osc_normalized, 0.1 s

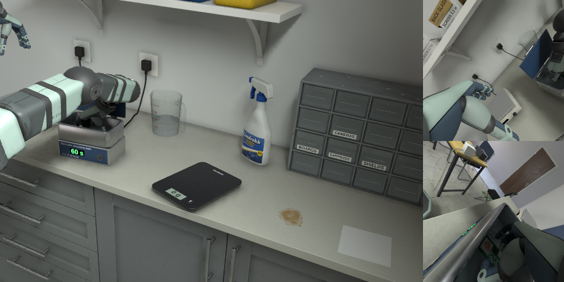R 599 -68 66, 1 0 -100, -9 100 0, 30, tips 12 10 91, 13 69 91, 5 37 59, -8 35 52. L 544 141 326, 0 0 -100, -100 0 0, 81, tips 13 10 103, 18 -89 104, 3 -89 105, -11 -90 102. Camera -422 -854 669, 84 32 -43, 38 -92 6

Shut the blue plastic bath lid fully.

[0.003, 0.000, 0.023, 0.000, 0.000, 0.000, 0.25, 0.008, 0.023, -0.001, 0.004, -0.024, -0.006, 0.000, 0.000, 0.000, 0.000, -0.003, 0.009, 0.002, -0.002, -0.001, 0.000, 0.000, 0.000, -1.00, 0.000, 0.000, 0.000, 0.000, 0.000, 0.000, 0.000, 0.000, 0.000, 0.000, 0.000, 0.000]
